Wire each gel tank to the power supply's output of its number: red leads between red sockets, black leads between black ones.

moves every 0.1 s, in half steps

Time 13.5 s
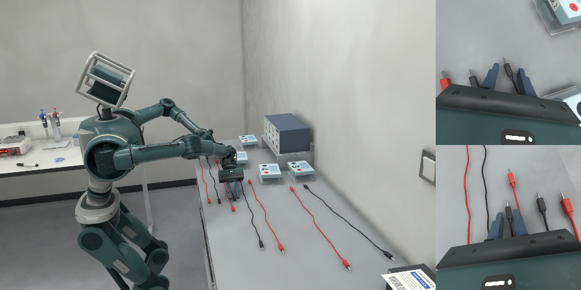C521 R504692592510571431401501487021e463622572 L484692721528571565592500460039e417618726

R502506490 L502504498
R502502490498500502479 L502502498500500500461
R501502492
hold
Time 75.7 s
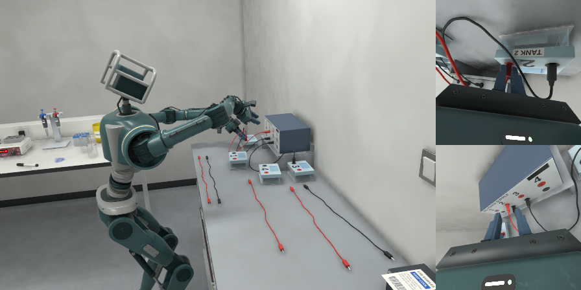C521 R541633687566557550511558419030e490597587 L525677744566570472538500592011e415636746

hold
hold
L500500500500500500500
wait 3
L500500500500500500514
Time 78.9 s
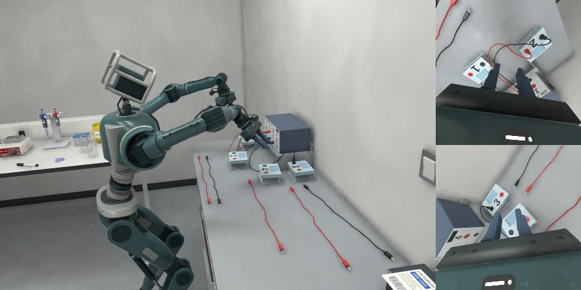C521 R545647626567573488453530417030e488594565 L504637722516598511576481563036e424601737

B495475451
B495474449
B496478455
B497484468
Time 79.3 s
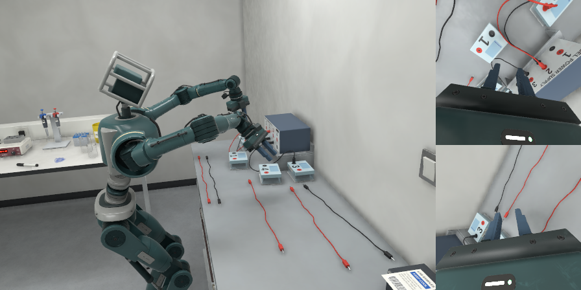C521 R546647591565573479441531425030e480594539 L519637692517598509584480551036e442601719

B498492484
B500495490
B500490480
B500482464
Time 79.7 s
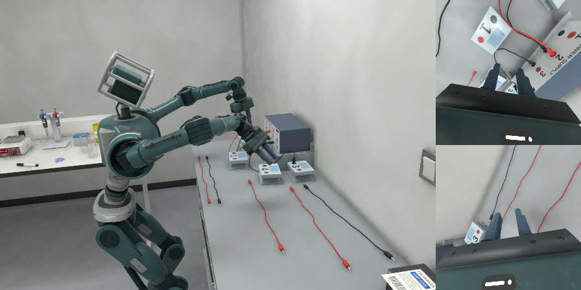C521 R545647579564573475437530429030e476594530 L524637681518598508587481546036e448601712

B500476453
B500474450
B500477456
B500484469
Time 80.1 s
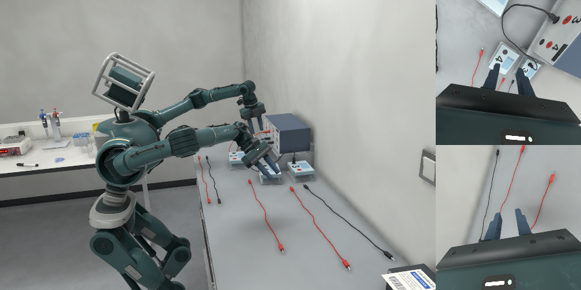C521 R541647545559573466427531438030e465594507 L535637649519598506592481533036e464601691

B500493487
hold
hold
hold
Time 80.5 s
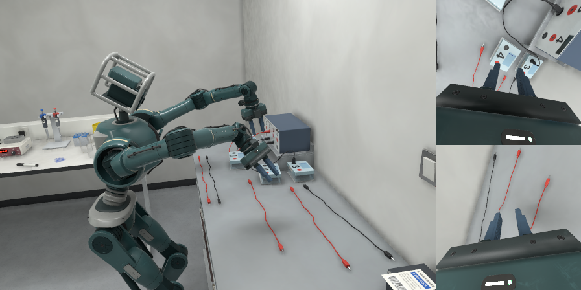C521 R540647544559573466427530439030e463594504 L535637648519598505593481532036e466601687

hold
hold
hold
R499518475495512505500 L489530484515502507494
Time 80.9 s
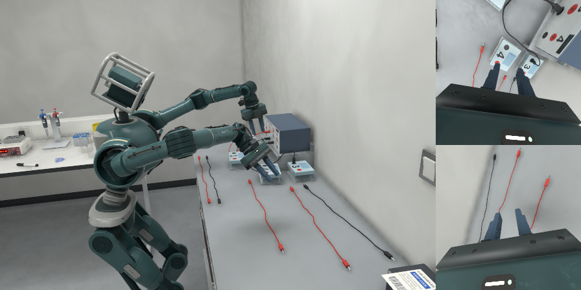C521 R540647543558573464426530440030e463594504 L535637647518598507593481532036e466601688

R498540447492524511500 L478560463532504516500
R498558424489532514500 L473580448543506522500
R496566412486538518500 L470590445546508525500
R495570409484542519500 L468592445550508526500e531526388
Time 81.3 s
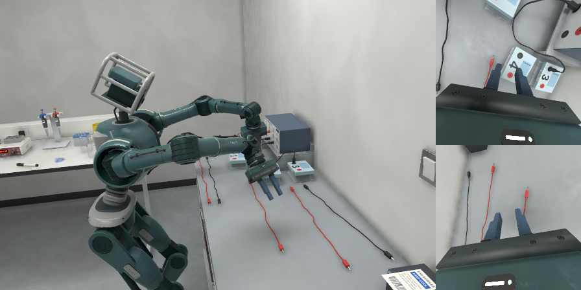C521 R539660525537575445410515460030e466599505 L528655636503592538597488522030e473606672

R494574413484542519500 L468594445550508526500e520516370
R494578422485540517500 L470594452550508524500e514538362
R494580436487536516500 L476592463547506521500e502568372
R495570460492522509500 L484586479528504513500
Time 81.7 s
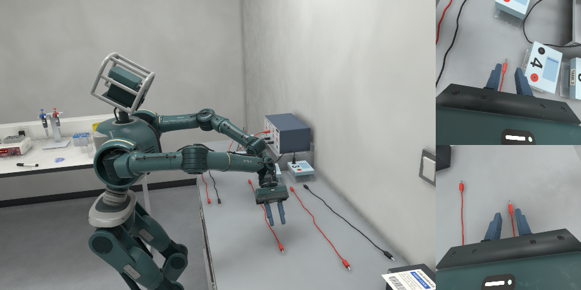C521 R538677509510571430401500486030e472611512 L522676626491572568599499514030e476615643

R499554484 L491568492511502506500
R500528498 L496536501
L500512500
hold
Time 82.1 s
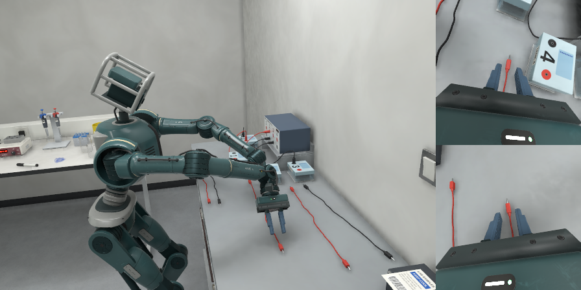C521 R538683508509571430401500487030e473616513 L522683626490570570599500514030e476622638

L500500500
R500500498500500500492 L500502502500500500492
R502508488 L500508510500502500500
R504516476 L498516520
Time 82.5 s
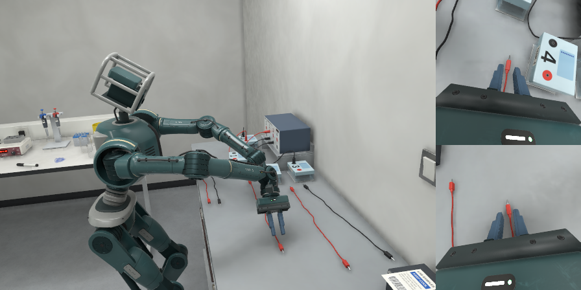C521 R538684506509571430401500487022e473616512 L522684628491570570599500513022e476623639

R505524472 L499524526498502500500
R505528472e499510496 L499530524
R504526480 L499526516
R502522490 L499522508
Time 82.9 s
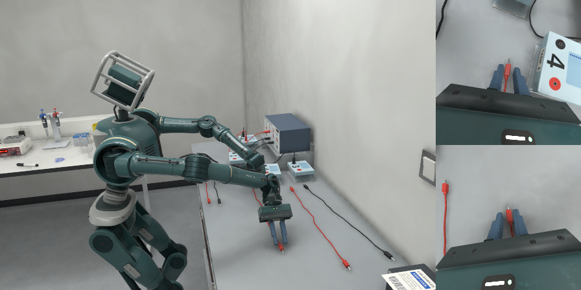C521 R539689501509571430401500487022e473619511 L521690632491571570599500512022e477624643

R500520498 L499520504
R500516500 L502516500
hold
L500508498500502500500
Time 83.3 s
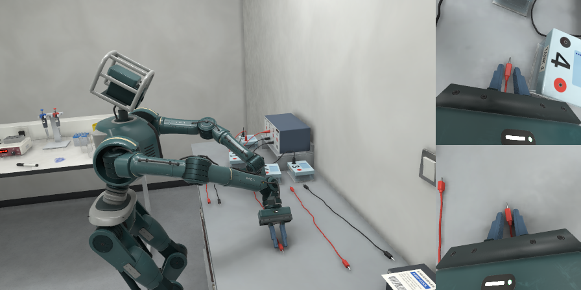C521 R539692501509571430401500487022e473621512 L521692632491571570599500513022e476626643

hold
hold
R500502500 L500504498
R500500500500500502478 L500502498498500500478
hold
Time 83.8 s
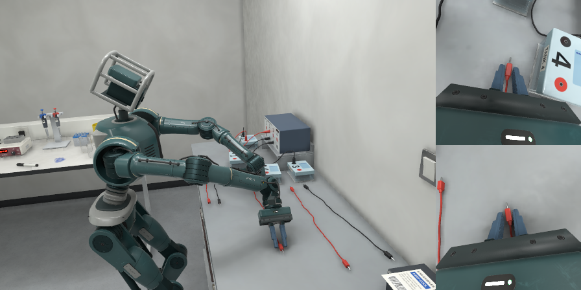C521 R539692501509570430401500487020e473621512 L521692632491571570599500512017e476626643

hold
L502502500
R500496502 L500496498
R500474512 L502470488500502500500
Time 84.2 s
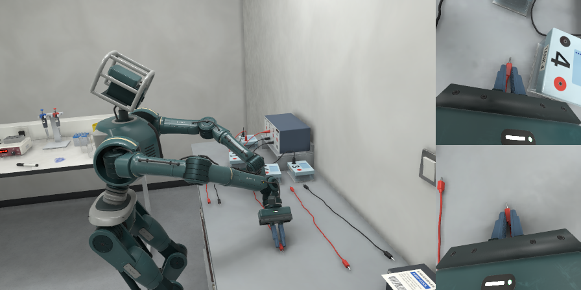C521 R539691502509570430401499487011e473621512 L521691632491571570599500512011e477625643

R498444522502502498500 L504438476500508500500
R498418524514512490500 L507416475500528500500e500436510
R498402522524522482500 L512410482500546500500e497416528
R499396516529526477500e478442467 L512408490500554500500
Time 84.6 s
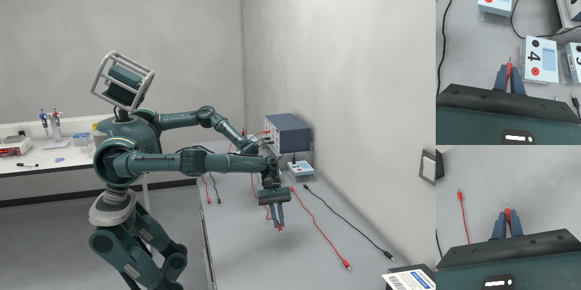C521 R539672507509578438401510499011e471611508 L524673627510571570599500486011e476612645

R500396512531528475500e475442469 L516408493500556500500
R499396508531528477500 L528412493500554500500
R497396507531528477500 L543414490500554500500
R484400509531528477500 L556422486500556500500
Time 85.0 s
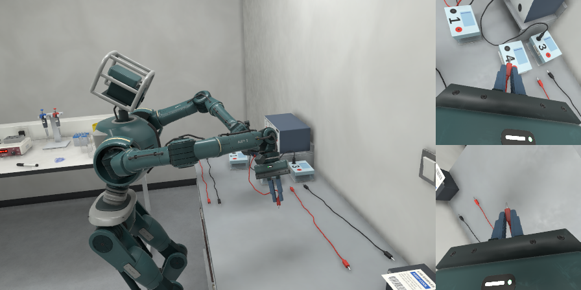C521 R538649509513589456407526525011e465600501 L531653625538571559584500446011e473596654

R467410512531528477500 L564428484500556498500
R441450519531528475500e443480434 L573434481500554498500
R425496522531528477500e435498425 L575440480500554498500
R444534516526524480500 L573446481500552498500
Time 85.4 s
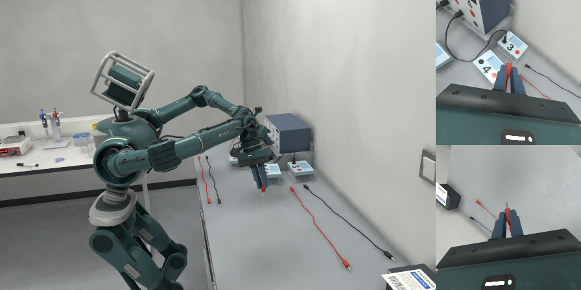C521 R525641513523594474420533550011e452596487 L547639621559571539556500417011e471591659

R476554510521518486500 L565454482500546498500
R493542505511510494500 L539474489500528498500
L513492496e497494504
Le498494500
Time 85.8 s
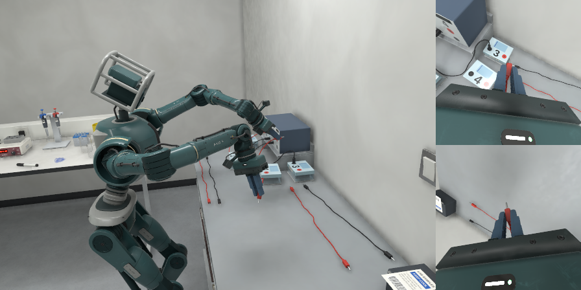C521 R523648514526594479425533558011e449600482 L554634619565571528540499408011e470590662

R500502500 L498500500500500500500
hold
hold
L502502502
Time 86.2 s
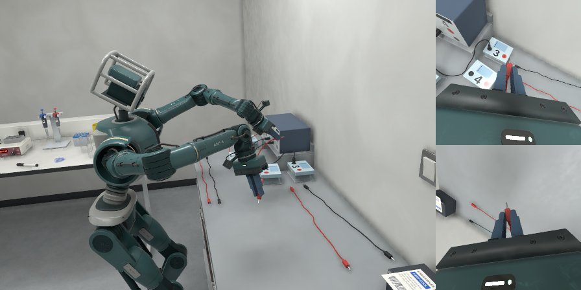C521 R523648514526594479425533557011e449600482 L554634619565570528540499408011e470590662

hold
hold
L500502500
hold
hold
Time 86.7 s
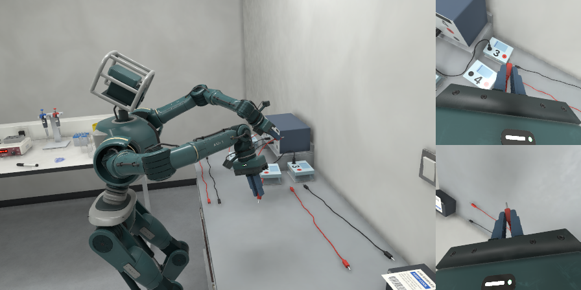C521 R523648514526594479425533557011e449600482 L554635619565571528540499408011e471590662

hold
B500504504
B499511511
B498519518
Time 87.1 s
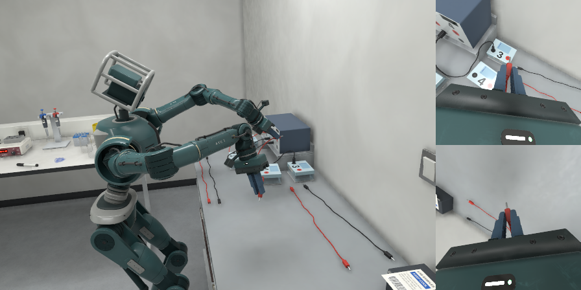C521 R525648520526595480424533556011e450600485 L553635625564570530542500409011e469590665

B498526523
R500498502500500498500 B498529526
B498529526
B498526524
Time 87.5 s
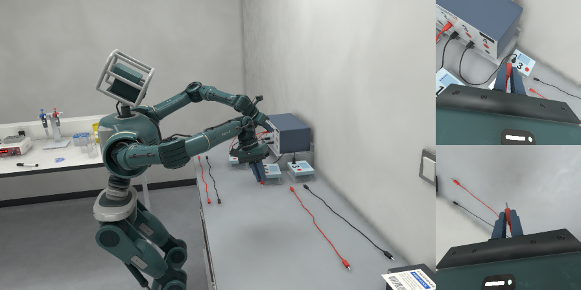C521 R529648542528594482420533550011e457600502 L550635649562571534549499413011e463590683

B498520519
B499513512
B500506506
B500505505
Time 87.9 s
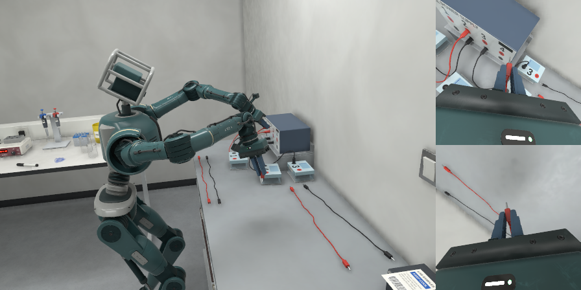C521 R530648554529594483418533547011e461600512 L547635662561571537552499415011e458590693

B501511511
B501519520
B501526526
L499500504 B501529528
